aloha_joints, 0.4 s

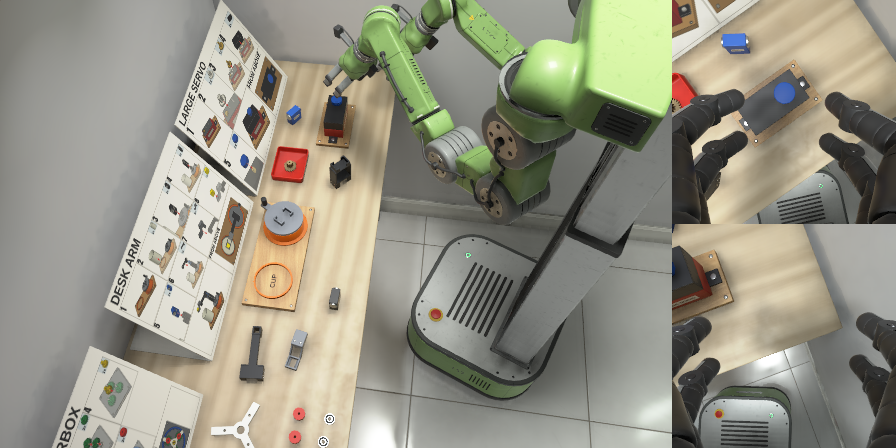R joints -2 -35 65 89 144 112 -127, 506 -182 153, 48 2 -88, 5 -100 1, 108, tips 18 -62 147, 18 62 147, -18 62 147, -18 -62 147. L joints -27 -6 62 66 135 118 -119, 563 -20 186, 43 -11 -90, -24 -97 0, 59, tips 18 38 147, 18 -37 147, -18 -38 147, -18 38 147. Torso joints 731. Base. Camera 14 884 1276, 28 -42 -86, -86 -51 -3
[-0.470, -0.112, 1.075, 1.157, 2.348, 2.058, -2.073, 0.47, 0.018, 0.038, 0.147, 0.018, -0.037, 0.147, -0.018, -0.038, 0.147, -0.018, 0.038, 0.147, -0.035, -0.603, 1.143, 1.556, 2.511, 1.947, -2.224, 0.86, 0.018, -0.062, 0.147, 0.018, 0.062, 0.147, -0.018, 0.062, 0.147, -0.018, -0.062, 0.147, 0.731, 0.000, 0.000, 0.000]

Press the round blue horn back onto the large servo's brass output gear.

[-0.472, -0.126, 1.078, 1.177, 2.351, 2.046, -2.067, 0.47, 0.018, 0.038, 0.147, 0.018, -0.038, 0.147, -0.018, -0.038, 0.147, -0.018, 0.038, 0.147, -0.036, -0.603, 1.143, 1.556, 2.511, 1.947, -2.224, 0.86, 0.018, -0.062, 0.147, 0.018, 0.062, 0.147, -0.018, 0.063, 0.147, -0.018, -0.062, 0.146, 0.731, 0.000, 0.000, 0.000]
